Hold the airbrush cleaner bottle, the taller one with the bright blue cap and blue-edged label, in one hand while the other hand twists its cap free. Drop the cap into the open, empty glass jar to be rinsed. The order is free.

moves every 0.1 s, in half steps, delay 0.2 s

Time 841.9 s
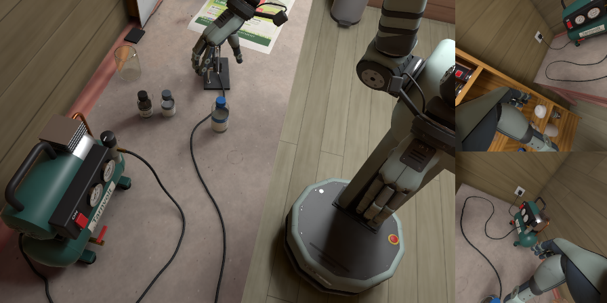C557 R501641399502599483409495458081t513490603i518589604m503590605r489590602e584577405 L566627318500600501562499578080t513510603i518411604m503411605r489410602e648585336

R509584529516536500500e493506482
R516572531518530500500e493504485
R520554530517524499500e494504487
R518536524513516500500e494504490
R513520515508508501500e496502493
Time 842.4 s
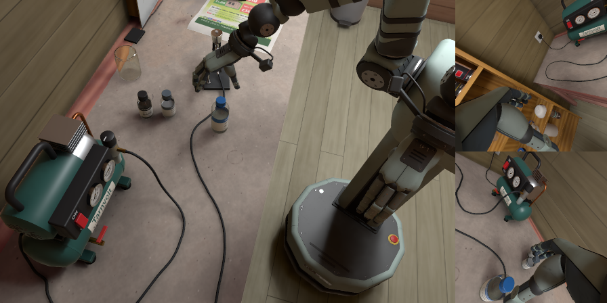C557 R501664405500600495400500491081t513490603i518589604m503590605r489590602e583578400 L566627318500600500562500578080t513510603i518411604m503411605r489410602e649585336

Re497502497
R504500502
hold
R503498500
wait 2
R506498500
R506496500
hold
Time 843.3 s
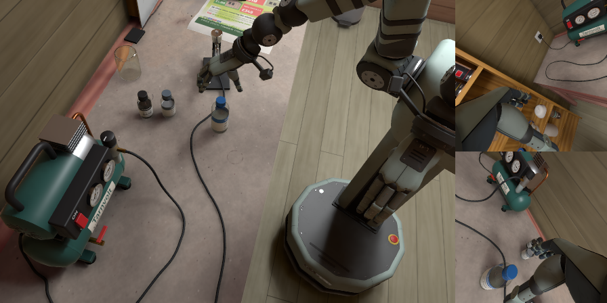C557 R502668408500600500400500497081t513490603i518589604m503590605r489590602e582578399 L566627318500600501562500578080t513510603i518411604m503411605r489410602e648585336

hold
hold
R504498502501508502500t500503501i500497501m500497500r500497500 L500506506503500503500t500497501i500503501m500503500r500503500
R504498502501518502500t500506501i500494501m500493500r500493500e501506465 L493514514506502508500t500496501i500505501m500505500r500505500
R504498499500534500500t500509501i500491501m500490500r500491500 L484528524513504512500t500495501m500505500r500505500
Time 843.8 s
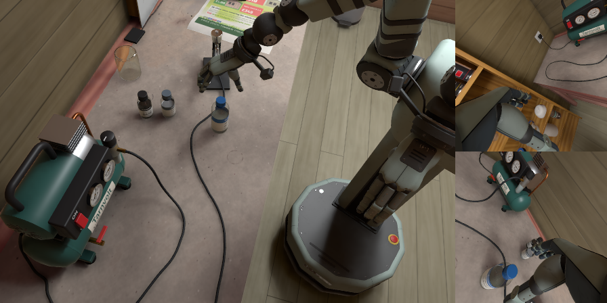C557 R503668408500600500400500498081t513490603i518589604m503590605r489590602e583578399 L566627318500600501562500578080t513510603i518411604m503411605r489410602e648585336

R503498497500548500500t500511500i500490500m500489500r500490500 L476540534519506516500t500495500i500505500m500505500r500505500
R502498499500560500500t500511500i500490500m500489500r500489500 L468552546523506520500t500495500i500505500m500505500r500505500
R501498502500568500500i500494500m500493500r500494500 L463560555526508525500t500495501i500502500m500501500r500504500
R501500502500572500500t500511500i500494500m500496500r500494500 L460562558528508526500t500481501i500510501m500506500
R503500500500574500500t500502500i500499500m500499500r500499500 L461562557528508526500t500497500i500501500m500501500
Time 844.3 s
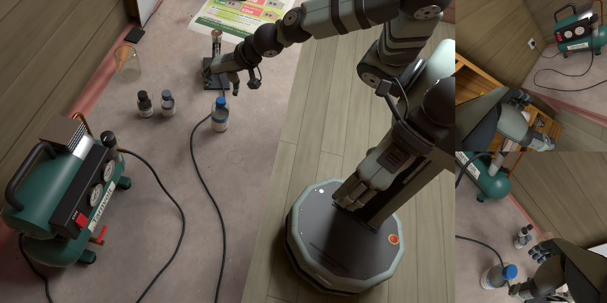C557 R503668408500600500408500538058t513504604i518575605m503575605r490575602e585581386 L559638327486598517566497575071t513502604i518420605m503418605r490418602e649587327

R503498500501574502500t500502500i500497500m500497500r500496500 L461562557529508525500t500488500i500507501m500504500
R503498500501574502500t501511499i500494500m500496500 L461562557529508525500t500509499i500496499m500499500
R503498500500572500500t502526495i500486499m500492499r500498500 L461562557528508526500
R503500503500572500500t500499500i500499500m500499500 L460564558528508526500m500499500
R503500503500572500500t499490501i500504500 L460564558528508526500
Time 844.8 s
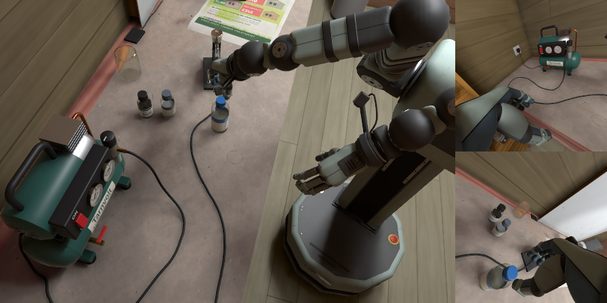C557 R503668408501600500453500588042t513514604i518568606m503570605r490570602e581588375 L547654344467584543573494568059t513495605i518424606m503421605r490419602e643598313

R504498502500574500500 L460566558528508526500e457584474
R504498499500574500500 L461564557528508526500e458592478
R503498500500572500500 L461566557528508526500t500502500i500498500m500498500r500499500e459598485
R504498502500572500500 L460564558526508525500t500503500i500497500m500497500r500498500
R504500502500574500500t500498500i500501500m500501500r500501500 L460564558528508523500t500502500
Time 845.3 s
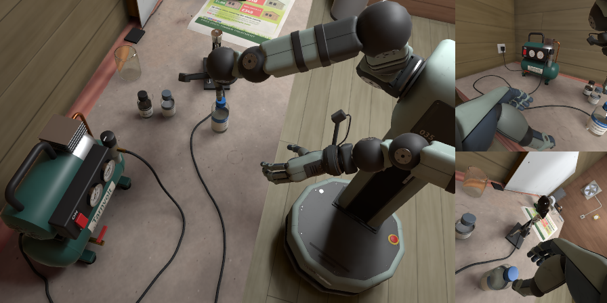C557 R503668408501600500520500598047t512510605i518569605m503569605r490570602e569594375 L535671360453560565579494561068t513501605i518421605m503420605r490419602e632618305

R504500502500572500500t500497500i500503500m500503500r500502500 L460564558529508525500m500499500
R504498502500570500500 L460564558528508526500
R506498500500564500500 L466556553525506523500
R506498500500554500500r500501500 L472544545521506522500e481598548
R506498500500536500500 L482528531515504514500e491578536
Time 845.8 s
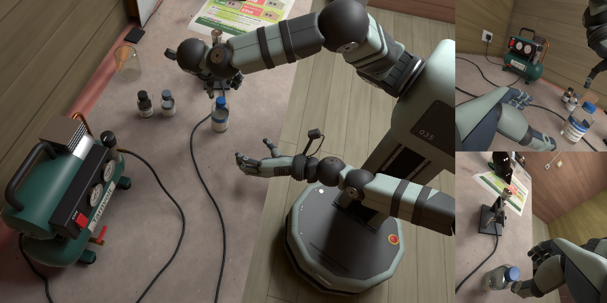C557 R503668408501600499576500565052t512507605i518572605m503572605r490572602e556599384 L523688376449530580584498554073t513503605i518418605m503418605r490418602e622646310

R504496499500520500500 L492516518509502508500e500552524
R504496499500508500500
hold
hold
hold
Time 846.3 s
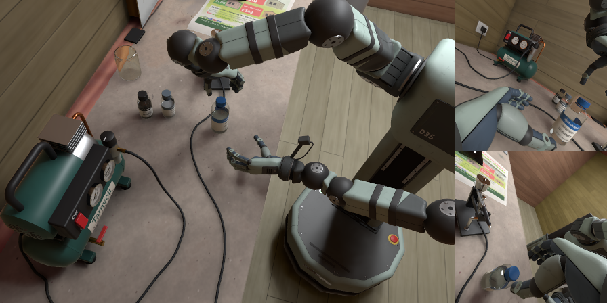C557 R503668408501600499590500544053t512507605i518572605m503572605r490573602e551601389 L519693382449518584585500552073t513503605i518418605m503418605r490418602e620662318

hold
hold
L506498500
L506496500
hold
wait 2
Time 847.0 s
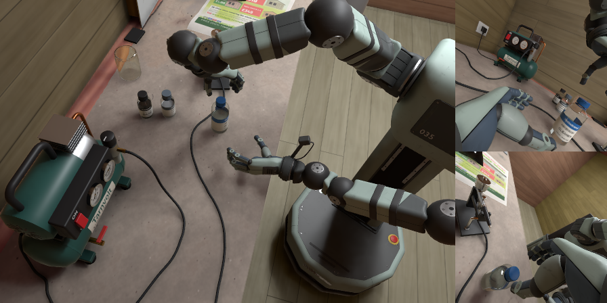C557 R503668408501600499590500545053t512507605i518572605m503572605r490573602e551601389 L519693381448518584585500552073t513503605i518418605m503418605r490418602e620662317

R504508502t500503500i500497500m500496500r500497500
R506518500t500504500i500495500m500495500r500495500
R506532500t500504500m500495500
R504540499501500502500t500504500i500495500m500495500r500495500
R504538499t500504500i500495500m500495500r500495500
R506530500t500504500i500495500m500495500r500495500
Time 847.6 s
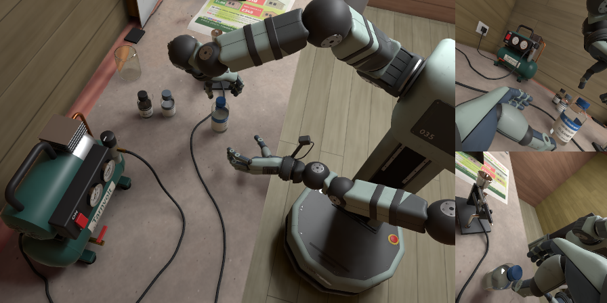C557 R503672408501600499589500545046t512510605i518568605m503568605r490568602e549602390 L519693381448518584585500552073t513503605i518418605m503418605r490418602e620662317

R504518502t500504500i500495500m500495500r500495500
R504508502t500504500i500495500m500495500r500495500
Rt500505500i500495500m500495500r500495500
Rt500505500i500495500m500495500r500495500
Rt500505500i500495500m500495500r500495500
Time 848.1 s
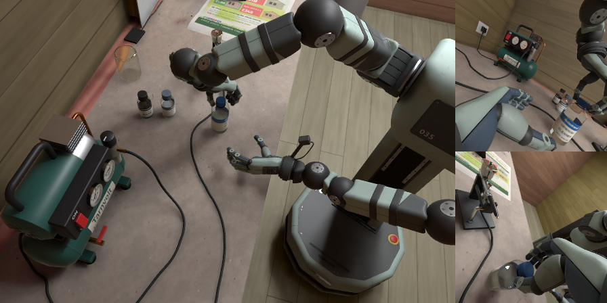C557 R503680408500600500590500545033t513515605i518561605m503560605r490561602e547604392 L519693382449518584585500552073t513503605i518418605m503418605r490418602e620662317

Rt500505500i500494500m500495500r500495500
Rt500503500i500494500m500495500r500495500
Rt500501500i500496500m500500499r500495500
Rt501513497i500495498m500497499r500495500
Rt502524492i499490496m500495497
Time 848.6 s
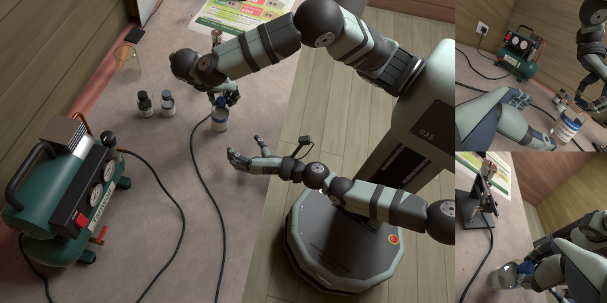C557 R503680408500600500590500545022t513519605i518553606m503554606r490554602e547604392 L519693381448518584585500552073t513503605i518418605m503418605r490418602e620662317

Rt502527490i499488495m500493497
Rt501520493i499490496
R503492500t501519494i500488496m501491497r500498500 L504494502
R504486499i500487496 L503488500
R508480494r500499500 L503488500
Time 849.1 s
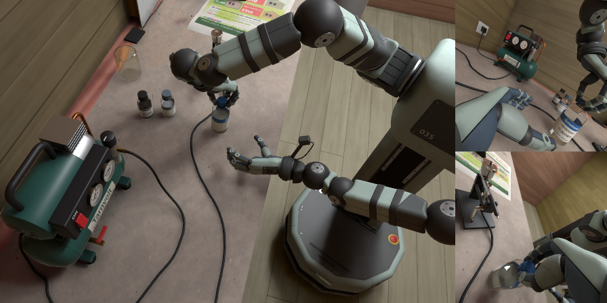C557 R503680408500600500589500545018t513524604i517553605m503555605r490549602e547604392 L519693381448518584585500552073t513503605i518418605m503418605r490418602e620662317

R512474487 L503490500500500503500
R522476471t501521493
R530482456t501523492i499489496m500489496
R535488446t502526490i499487495m500488495 L503498500
R539490441t502527489 Lt500499500i500503500m500502500r500502500
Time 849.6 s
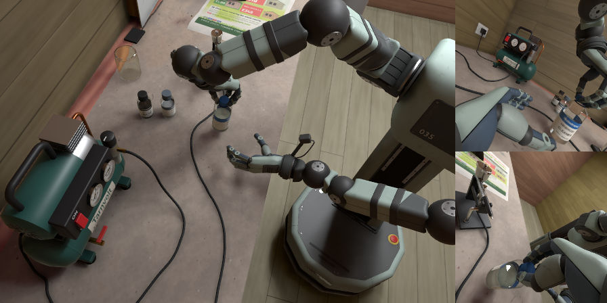C557 R505675404500600500589500545017t513523604i518551605m503555606r490547602e550601390 L519691382448517584585501552073t513503605i518418605m503418605r490418602e620661317

R540490442i499486494 L503498500t500495500i500506500m500505500r500505500
R540490442t502525490m502487495 L503498500i500506500r500505500
R537492445 Lt500496500i500506500m500505500r500505500
R532492451 L502498499t500496500i500506500m500505500r500505500
R524492466 Lt500496500i500506500m500505500r500505500
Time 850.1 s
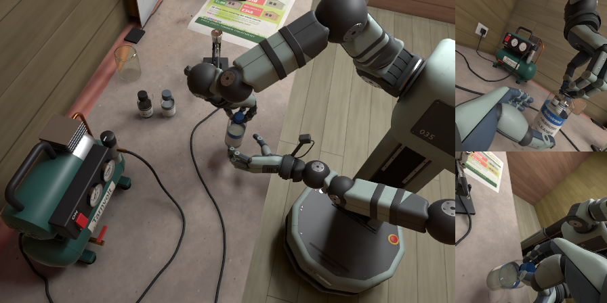C557 R514673389500600500589500545015t513525604i519550605m502556606r490547602e555597387 L519691381448517584585501552065t513500605i518423605m503422605r490422602e619661317

R516494481 L503498500t500496500i500506500m500505500r500505500
Lt500496500i500506500m500505500r500505500
Lt500496500i500505500m500505500r500505500
Lt500496500i500505500m500505500r500505500
Lt500496500i500505500m500505500r500505500
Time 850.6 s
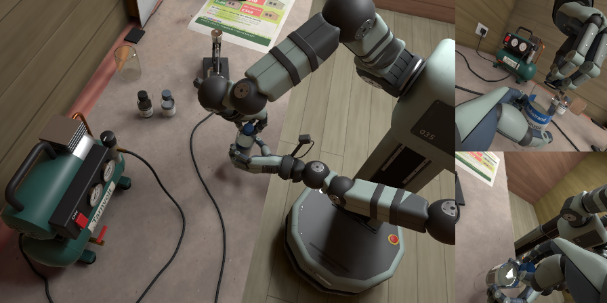C557 R519672381500600500589500545016t513525604i519550605m503556606r490547602e557595386 L519691381448517584585501552051t513494605i518432605m504429605r490429602e619661317

Lt500496500i500499500m500505500r500505500
Rt501525490i498488495m501486494r500499499 Lt500501500m500505500r500505500
Lt500495500i500503500m500501500r500501500
Lt500483498i500510499m500503499r500502500
Lt501472494i500515497m500506498r500503499
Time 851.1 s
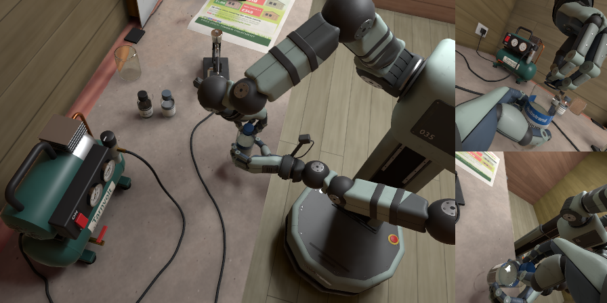C557 R519672381500600500590500545016t513524604i519550605m503556606r490547602e557595386 L518691381448517584585501552045t513492605i518434605m504435606r490435602e619661317

Lt502470493i500516496m500508497r500504499
Lt502470492i499518496m500510497r500505499
R506498500498494501500 Lt502471493m500511498
R503498500498488501500
R503498500501478502500
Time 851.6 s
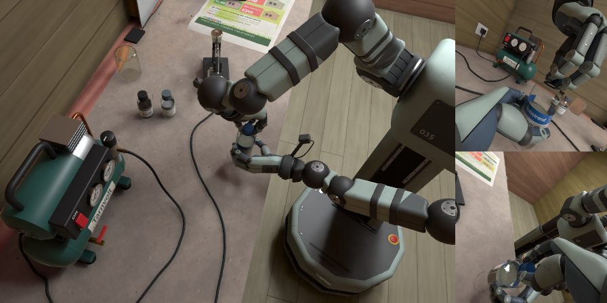C557 R519672381501600500590500545016t513524604i519550605m504556606r489547602e557595386 L519691381448517584585501552040t513489604i518436605m503435605r489435602e619661317

R503498500501468502500 L506498500
R504498499500460500500 L507498499
R503498500500454500500
R503496500500440500500 L507496502
R503496500498422501500t495525490r500501501e564490458
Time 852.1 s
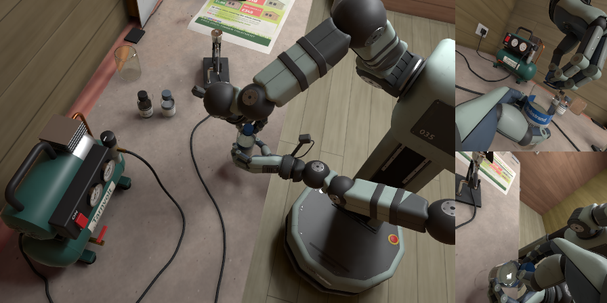C557 R519672381500600500577500564015t516524604i519550605m504554605r490547601e562595381 L519691381448517584585501553040t514490605i517437605m503436605r489436602e619661317

R503496500498408501500 L507498505
R504496499500402500500 Lt499470492m501509497
R504496499501400502500t493525489 L507496505
R502496499498398501500 L504498505
R502496499498398501500e558470519 L502498506
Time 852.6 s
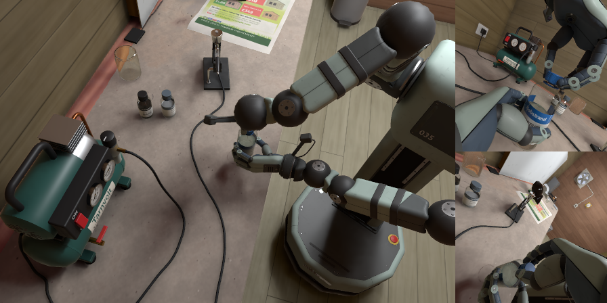C557 R519672380501600500514500599014t516525604i518549604m504554605r490548602e580591372 L519691382448517584585501553040t514490605i517437605m503436605r489437602e619661317

R503496500500398500500i498490496m500486494r500496498e539464543 L500498506
R503496500500398500500 L498498504
R504496499500398500500 L500500503
R504494499500398500500 L498498501
R504496499500398500500 L498498501e503512503
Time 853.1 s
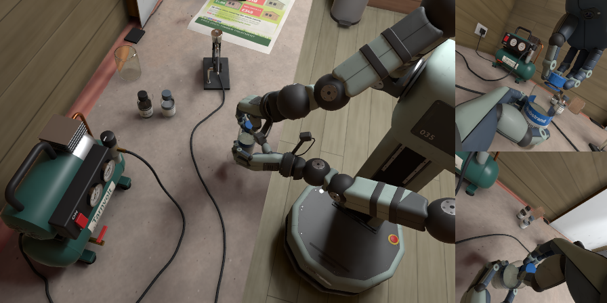C557 R519672380501600500427500569015t513524604i517549604m503555605r489547602e595583379 L519691383448517584585501552040t512490604i517438605m503436605r489436602e619661318

R503496500500400500500e493482556 L498500501e503516503
R503496500499400498500e486492533 L497500500e501514502
R503496500499398498500e463496537 L497498497e500508503
R503496500499398498500e439500539 L498498494e500504503
R501496502500398500500e424510522 L497498497e500502503
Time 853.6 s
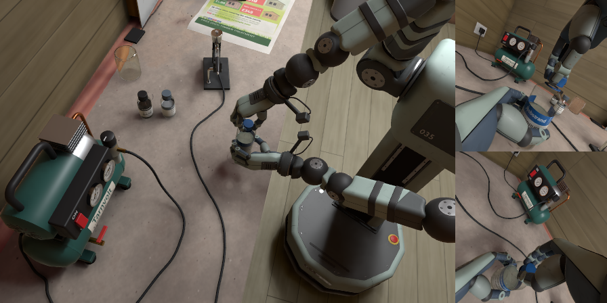C557 R520672380501600501402501482015t513524604i517549604m502555605r489547602e596577394 L518691384448517584585501552040t512490604i517438605m503436605r489436602e619664319

R500496503498398501500e411522500 L499498498
R503496503499398498500e402536484 L500498497t503470493i500515496m500509498
R503496503500398500500e404540498 L500498494
R503496503500396500500 L502498493
R504496505500398500500 L505498496
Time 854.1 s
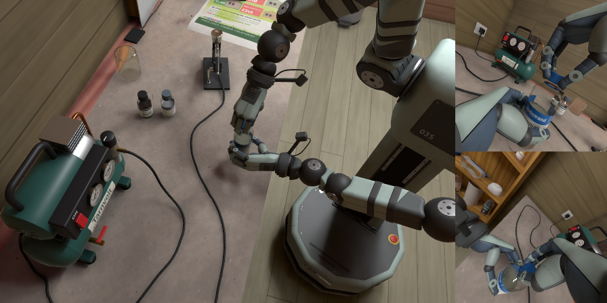C557 R520672380500600500457500410015t513525604i517549604m502555605r489547602e577580397 L517691383448517584585501553040t513490604i517437605m503436605r489436602e619664319

R504496505500398500500 L506498498
R504498502500400500500e434540546 L506498495
R503498500500410500500e443538554
R503496500500424500500t498525490i500490496m502485493 L505498496
R503496503500442500500e463530524 L506496498
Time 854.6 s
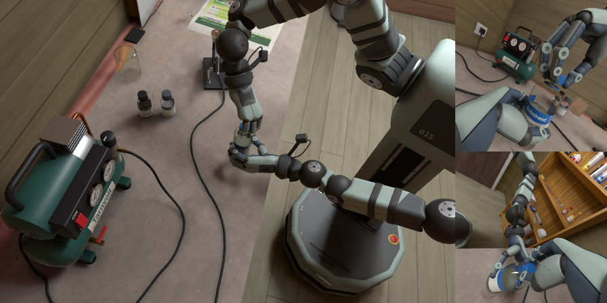C557 R520672381500600500550500413015t513525604i517549604m502555605r489547602e558590406 L517691381448517584585501552040t513490604i518437605m503436605r489436602e620664318

R504496502500458500500
R506492500500472500500
R506488500500482500500
R504480502500490500500
R504476502
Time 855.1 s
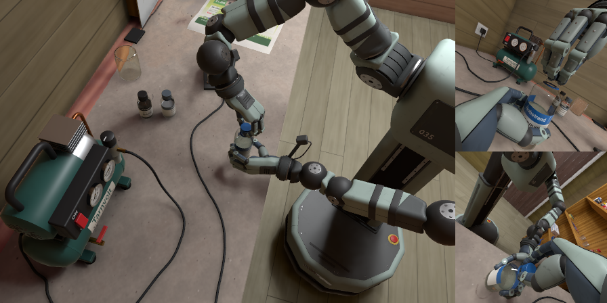C557 R519671381499600500586500449015t511524604i517549604m504555605r489547602e550596412 L517691381448517584585501552040t513490604i518437605m503436605r489436602e620664317

R504480502i500491497
R504488499 Lt500470492r501504500
R504494499
L504498499
hold
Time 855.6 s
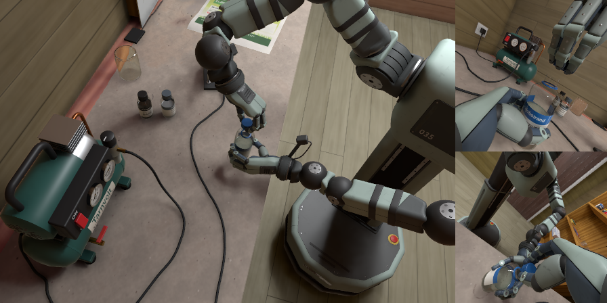C557 R519666381499600500588500453015t511524604i517548604m504555605r489547602e550596415 L517691381448517584585501552040t513490604i518438605m503436605r489436602e620664317

hold
R504498502500510500500
R504498502500524500500
R506498500500546500500e524476503
R506498500500566500500t501526490i500492497r501496498
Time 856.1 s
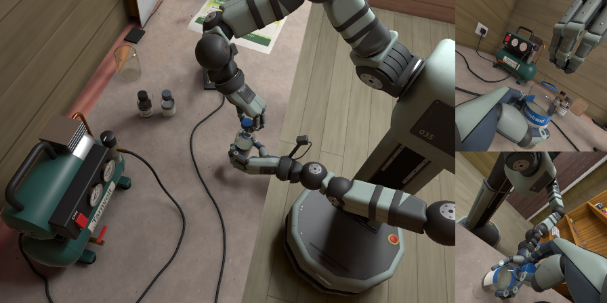C557 R519666381500600500587500450015t511524604i517548604m504555605r489547602e550596415 L517691380448517584585501552040t512489604i518437605m503436605r490435602e620664317

R504498502501582502500 Lt502471493i499516496r500506499
R503500503501586502500e550464466
R503500500501578502500e542474448
R502498499500566500500e534484447
R500498503498554501500 Lt502474495i500514497m501508498r501505499
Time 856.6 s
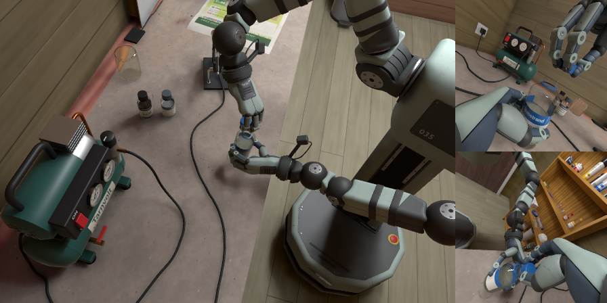C557 R520666381500600500541500409015t512524604i518548604m504555605r489547602e562586412 L517691381448517584585501552040t512489604i517437605m503436605r489436602e620664317

R495498510498544501500e517494470 Lt501479497i500511498m501507499r501504499
R483494520498538501500e503502476
R468492530500536503500e495504494
R451488544498536504500e488504513
R440486556497538505500e475512514
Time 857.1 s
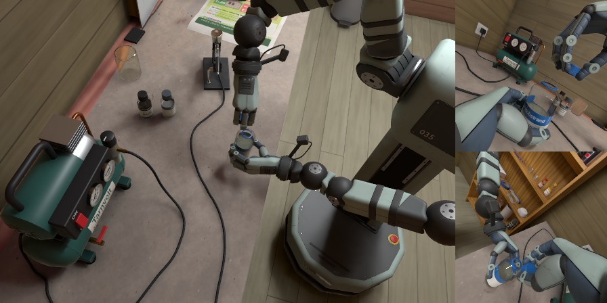C557 R517666383499600500492499400015t512524604i518548604m504555605r489547602e569583402 L517691381448517584585501552041t512490604i517438605m504436605r490436602e620664317

R434486561497538505500e470514518
R431486561498538504500
R431486561498538504500e468516524
R433488563497538505500e465522517
R433492563497538505500
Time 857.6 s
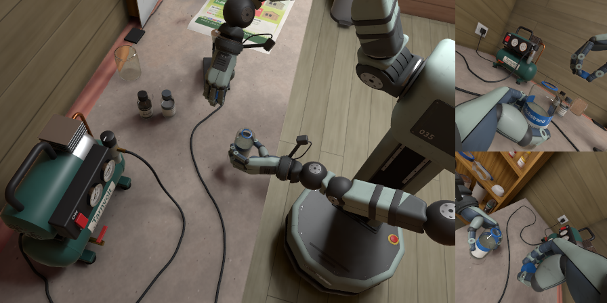C557 R501663397496600498458497409015t512524604i518548604m504555605r489547602e564585407 L517691381448517584585501552041t512490604i517438605m504436605r490436602e620664317

R433494563497538505500t502526490r501497499
R433496563497538505500
R433498563497538505500
R431498561498538507500 Lt502477496
R433502560498538507500
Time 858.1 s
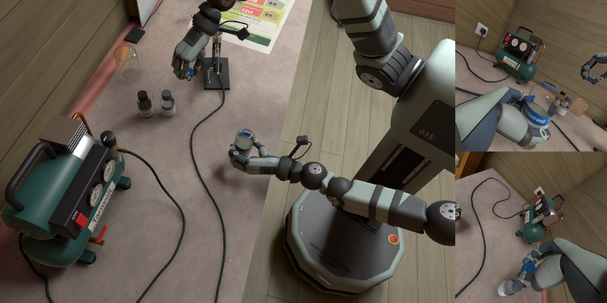C557 R481661414491600498429492430015t513524604i518548605m504555605r490547602e557590414 L517691380448517584585501552041t512490604i517438605m504436605r490436602e620664317

R433508560497538505500
R433514563497538505500
R431520564498538504500
R433524563498536504500
R434528561497538505500
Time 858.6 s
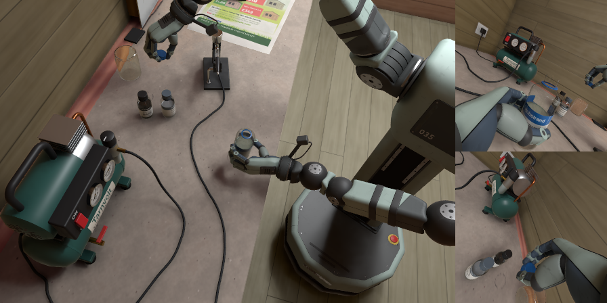C557 R462663431486599499410487459015t514524604i518548605m504555605r490546602e549597421 L517691380448517584585501552041t513490604i517437605m504436605r490436602e620664317

R436528560498538507500
R440528556498538507500
R445528552497538505500
R452530546497538505500
R462530538498536504500
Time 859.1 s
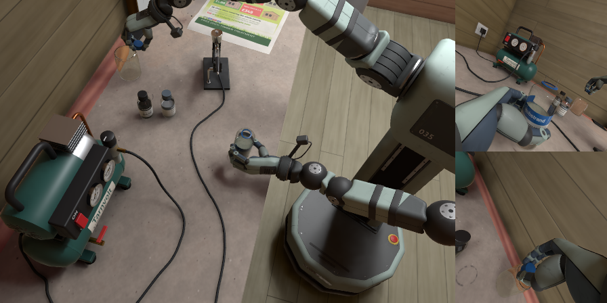C557 R443671448483598502402483493015t514524604i518548605m504555605r490546602e540611428 L517691381448517584585501552041t513490604i517437605m504436605r490436602e620664317

R471524530498530504500t499526489m500485493
R480518523500524506500
R490510513500516503500
R500502506
hold
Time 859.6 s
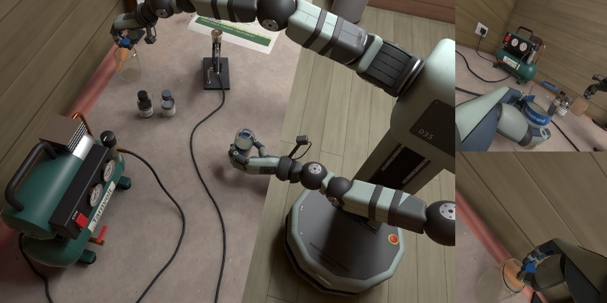C557 R431679457480598505405480523015t514524604i518548605m504555605r490547602e534627430 L517691380448517584585501552041t513490604i517437605m504436605r490436602e620664317

R507498499500500503500
hold
R506496498500500500500
hold
R506498500
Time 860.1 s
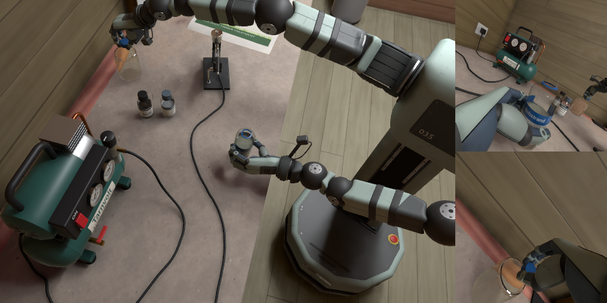C557 R431680458480598505406479526015t514524604i518548605m504555605r490547602e533628430 L517691380448517584585501552041t513490604i517437605m504436605r490436602e620664317

hold
hold
R506500495t499520493i499494498m500488495
R505504493t499507498i500498499m500496498r500499500
R503508492t500499500i500501500m501500500r500501500
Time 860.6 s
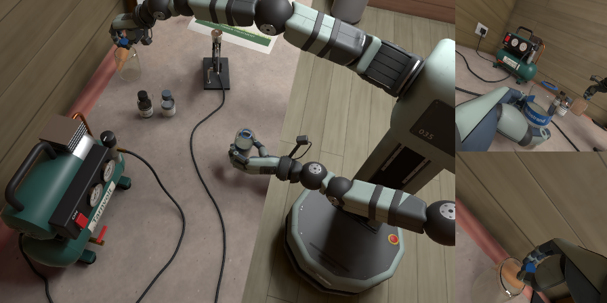C557 R430680458480598505406479526015t514524604i518548605m504555605r490547602e533629431 L517691381448517584585501552041t513490604i517437605m504436605r490436602e620664317

R503508492m500501500
Rm500501500r500501500
R507500496t500500499i500501500m500501500r500501500
Rt500498500i500503500m500503500r500504500
R507496499t500494500i500510500m500506500r500506499
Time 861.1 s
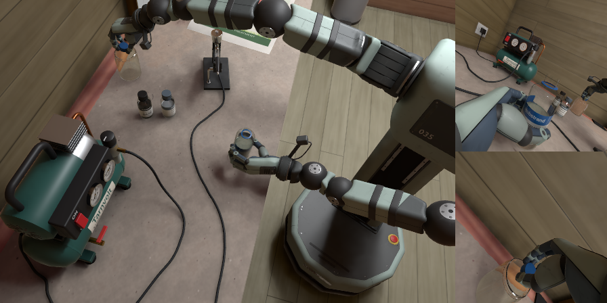C557 R430682457480598505406479526019t514522605i519550605m504556605r490548602e533630430 L517691380448517584585501552041t513490604i517437605m504436605r490436602e620664317

Rt499492500i499514500m500508500r500515500
Rt499495500i499510500m500506500
Rm500502500
hold
hold
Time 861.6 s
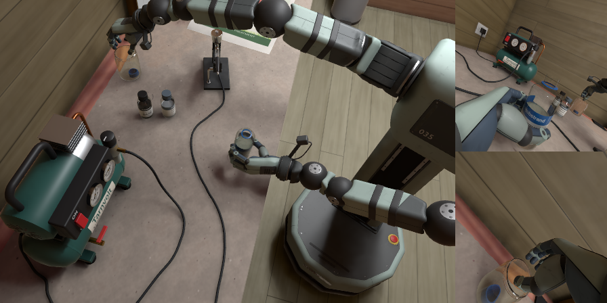C557 R430682456480598505406479526036t513515604i518563605m504564605r489561602e533630429 L517691380448517584585501552041t513490604i517437605m504436605r490436602e620664317

hold
hold
R510496499
hold
Rm499499500
hold
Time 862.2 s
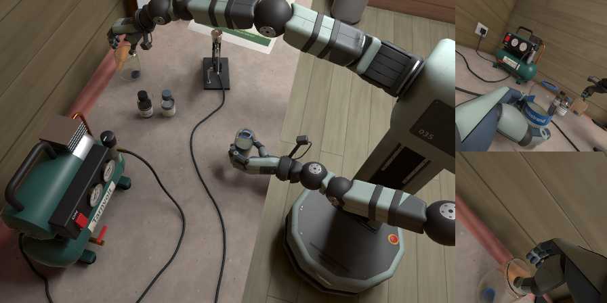C557 R430682457480598505406479526037t513515604i518564605m504564605r490564602e533629429 L517691381448517584585501552041t513490604i517437605m504436605r490436602e620664317

hold
R512490492
R520480486502496499500t500498500i500502500m500502500r500502500
R533462471500492497500t500495500i500505500m500506500r500506500
R546450461500490497500t500492500i500509500m500509500r500509500
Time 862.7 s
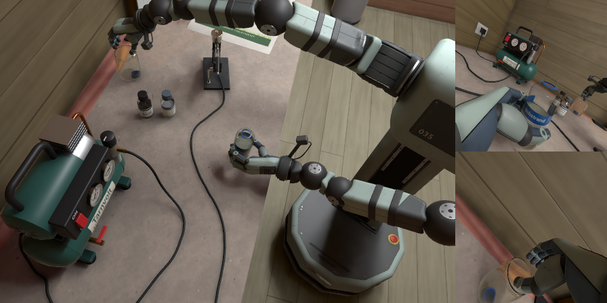C557 R431681456480598505406479526036t513515604i518564605m503563605r490564602e533628428 L517692381448517584585501552041t513490604i517437605m504436605r490436602e620664317

R561442451502486496500t500489500i500511500m500511500r500511500
R571444445502482496500t500488500i500511500m500511500r500511500
R576448438500482494500t500491500i500508500m500509500r500509500
R577456437500482494500r500505500
R579462435500480494500
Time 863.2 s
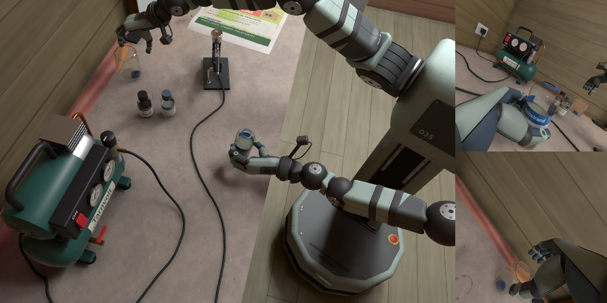C557 R445668444482598504403482514063t513502604i518577605m503577606r489578602e542606420 L517691380448517584585501552041t513490604i517437605m504436605r490436602e620664317

R580466434499480493500t500499500
R582474433501480492500
R582482430502480493500
R584490429500480494500
R585496430499478493500
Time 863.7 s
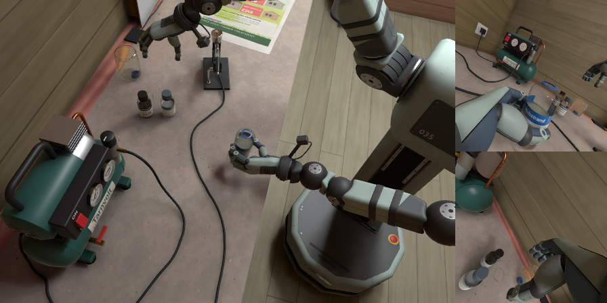C557 R466660426487599502401487496070t513498604i518580605m503581605r489581602e557589409 L517691381448517584585501552041t513490604i517437605m504436605r490436602e620664317

R583498431501478492500e548482454
R583500431502480493500e547490441
R584502429500480494500e551490449
R584502429500480494500e552490459
R583504431499478493500e548500448
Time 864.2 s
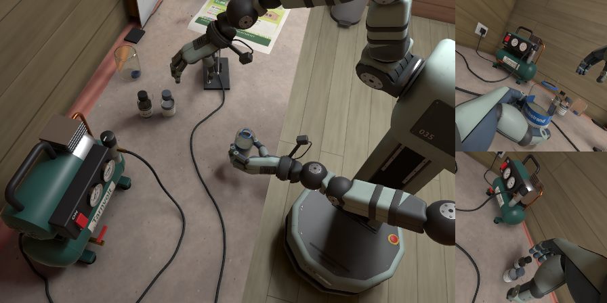C557 R488659406492600501403493476070t513498604i518580605m503581605r489581602e573582397 L517691381448517584585501552041t513490604i517437605m504436605r490436602e620664317

R585510433499478493500e547506447
R582514433500480494500
R576514435500482494500
R565512447500484494500
R551508461500488494500
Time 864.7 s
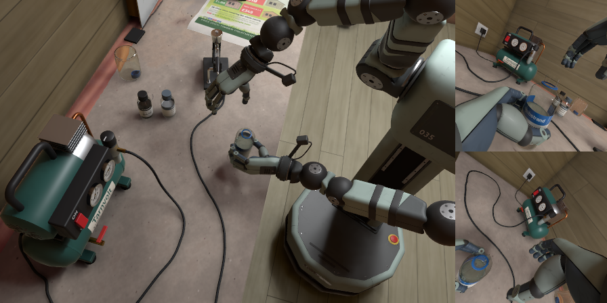C557 R510662387497600500409497458070t513498604i518580605m503581605r489581602e588582384 L517691380448517584585501552041t513490604i517437605m504436605r490436602e620664317

R530504477500492497500
R515502490
R507500496
hold
hold
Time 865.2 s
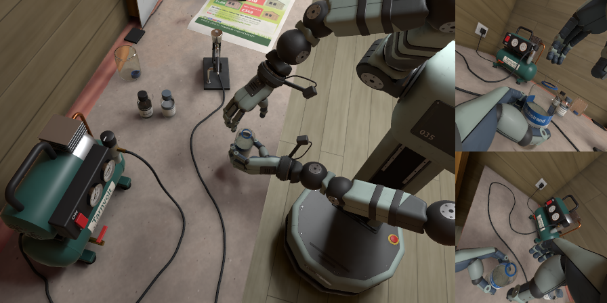C557 R519664379500600500413500451070t513498604i518580605m503581605r489581602e596582380 L517691381448517584585501552041t513490604i517437605m504436605r490436602e620664318

hold
hold
R501498502
R500498503
hold
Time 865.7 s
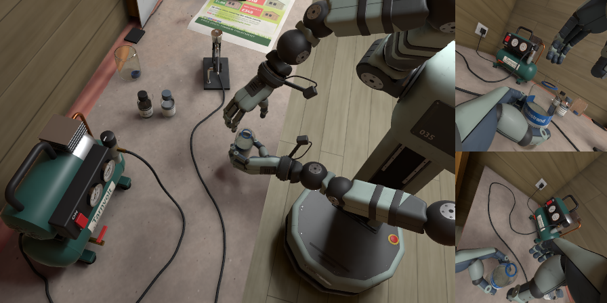C557 R519664379500600500413500451070t513498604i518580605m503581605r489581602e596582380 L517691381448517584585501552041t513490604i517437605m504436605r490436602e620664318

hold
hold
R506508498501500502500
R506520495504498502500
R509538489511498504500
